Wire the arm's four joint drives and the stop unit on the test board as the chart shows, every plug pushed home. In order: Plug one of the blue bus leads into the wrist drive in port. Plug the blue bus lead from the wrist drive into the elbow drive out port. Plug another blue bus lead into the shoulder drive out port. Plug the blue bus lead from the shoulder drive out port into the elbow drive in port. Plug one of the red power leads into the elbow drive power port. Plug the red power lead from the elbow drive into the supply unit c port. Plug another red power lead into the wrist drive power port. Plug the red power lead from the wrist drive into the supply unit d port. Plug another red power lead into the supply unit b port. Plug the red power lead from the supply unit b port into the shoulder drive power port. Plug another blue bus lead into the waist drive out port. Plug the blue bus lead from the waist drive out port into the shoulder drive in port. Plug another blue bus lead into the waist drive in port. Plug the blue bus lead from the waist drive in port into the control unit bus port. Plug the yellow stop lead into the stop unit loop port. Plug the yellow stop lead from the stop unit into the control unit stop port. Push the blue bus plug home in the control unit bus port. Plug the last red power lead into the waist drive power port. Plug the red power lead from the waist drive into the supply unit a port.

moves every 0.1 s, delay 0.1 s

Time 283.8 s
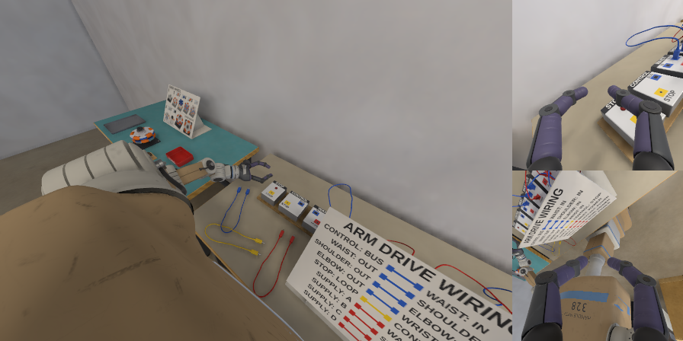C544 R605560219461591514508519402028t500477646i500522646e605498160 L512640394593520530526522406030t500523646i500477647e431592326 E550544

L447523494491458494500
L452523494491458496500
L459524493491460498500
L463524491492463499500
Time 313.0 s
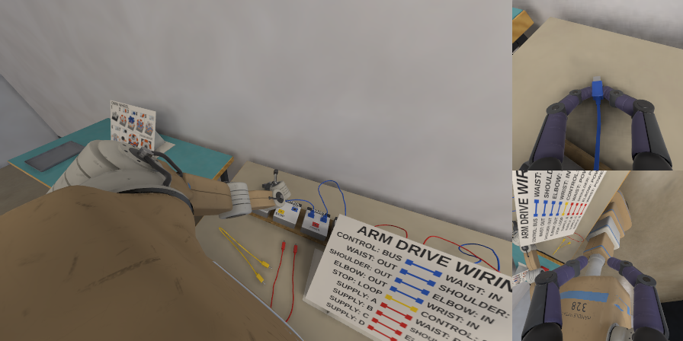C544 R605561219461591514508519402028t500477646i500522646e604498161 L518672402492567574600506505009t500513644i500488646e483596320 E550544

L498479496499501501500t500472484i500541472e478506505
L500470494499502502500t500477488i500535479
L504464494493509508500t500479490i500533481
L510461496486518515500t500475487i500537476
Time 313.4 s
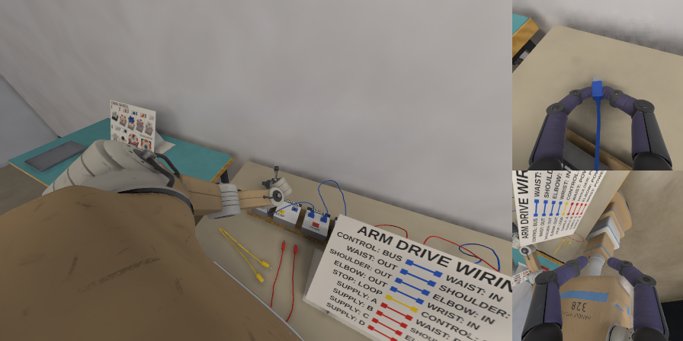C544 R605560219461591514508519402028t500477646i500522646e605498161 L518664400492568573600508504009t500513644i500488646e473598321 E550544

L513462498484527518500t500472484i500541472
L512468499485534517500t500469481i500544467
L510474500488537514500
L509477501490540512500t500469481i500545467
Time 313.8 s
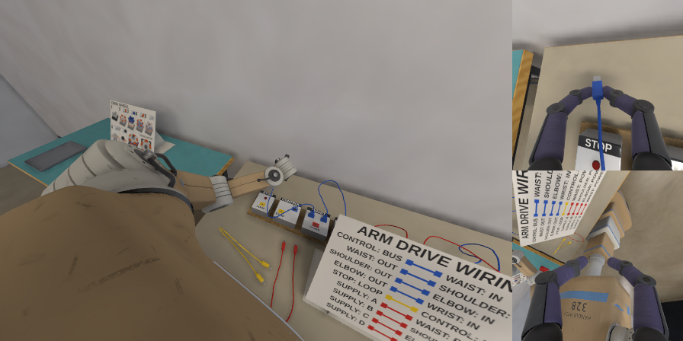C544 R605561219461591514508519402028t500477646i500522646e604498161 L524650398498581559589528465009t500513645i500488646e468596326 E550544

L509482503492539511500
L511484505492539512500e518486512
L513486506493540514500e523476520
L513488506494539515500
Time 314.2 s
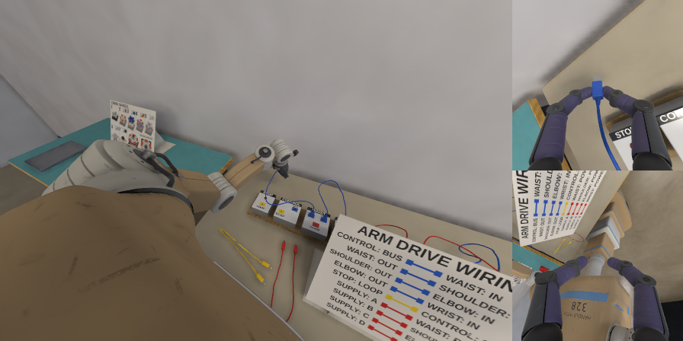C544 R605560219461591515508519402028t500477646i500522646e605498161 L529642400513589545547534419009t500513644i500488646e471594328 E550544

L514490505497538515500
L514492503500539515500
L512494498503539516500
L510496492506538516500
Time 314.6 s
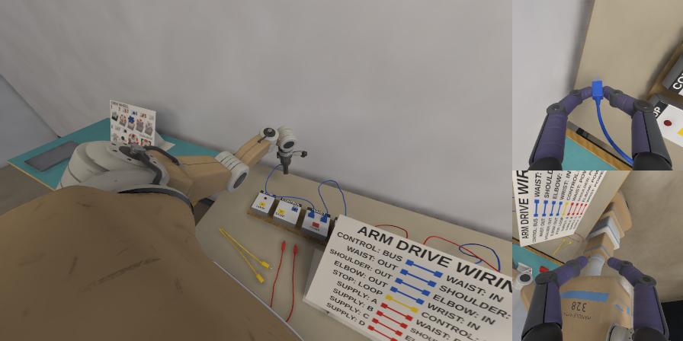C544 R605560219461591514508519402028t500477646i500522646e604498160 L535639401514593533487534407009t500513644i500488646e480582337 E550544

L509498484510537515500
L508498476513537514500
L506497468515537513500
L504496462516536511500
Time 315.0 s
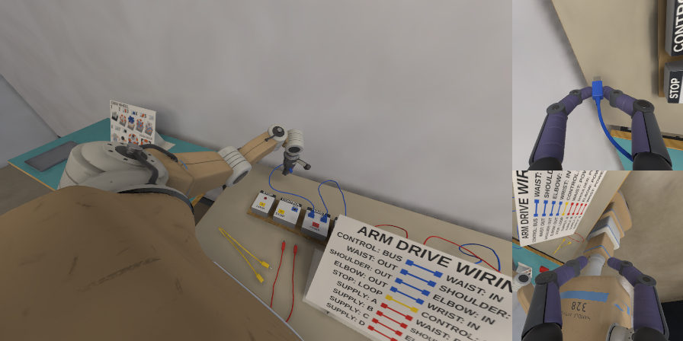C544 R605560219461591514508519402028t500477646i500522646e604498160 L540639396512591539432536436009t500513644i500488646e479581337 E550544

L503496454517536512500
L502496449518534513500
L500497443517534516500
L497500439516533519500
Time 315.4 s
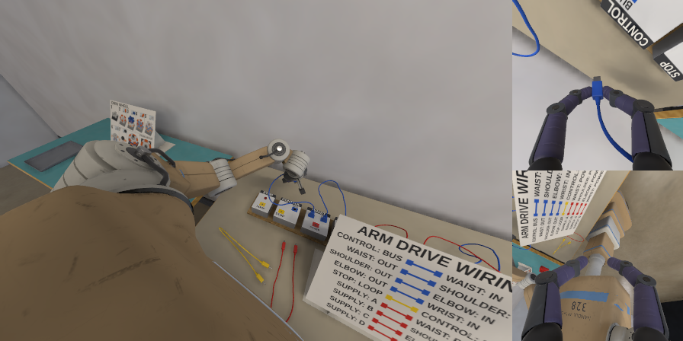C544 R605560219461591514508519402028t500477646i500522646e605498161 L542637380519583552407532483009t500513644i500488646e469589334 E550544

L496505448512527517500
L497511464507518511500
L498513480504510506500
L498511492501504502500
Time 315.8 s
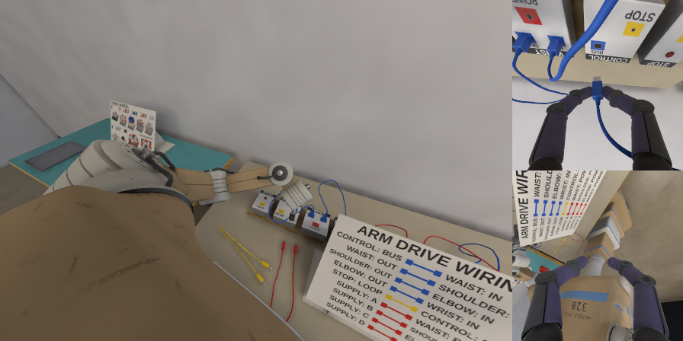C544 R605560219461591515508519402028t500477646i500522646e604498161 L541639357525577559406505533009t500513644i500488646e467593330 E550544

L498507499i500544467
Lt500475486i500538475
Lt500480490i500531482
Lt500486494i500523488
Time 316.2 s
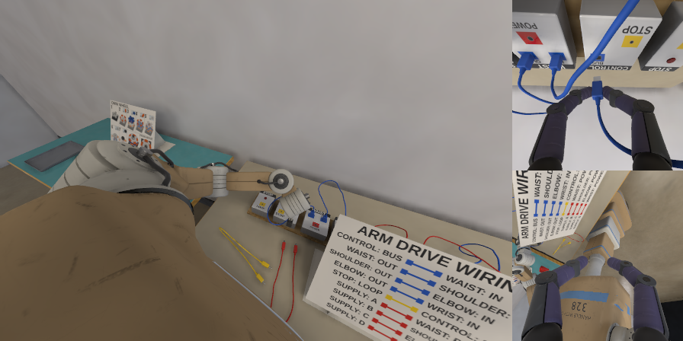C544 R605560219461591514508519402028t500477646i500522646e605498161 L541643355526576559407503536009t500513644i500488646e467591333 E550544

hold
hold
L499485498502500496500
L499472495503501492500
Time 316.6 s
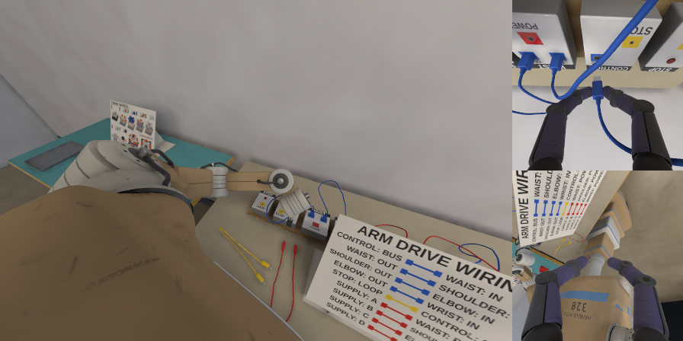C544 R605560219461591514508519402028t500477646i500522646e605498161 L541643355526577559407503536010t500514645i500487646e467591333 E550544

L499470490502501490500t500483493i500526487
L499473485501502490500t500480490i500530483
L499478478500503492500t500477488i500534479
L498483473499503493500t500474486i500538475e496517479
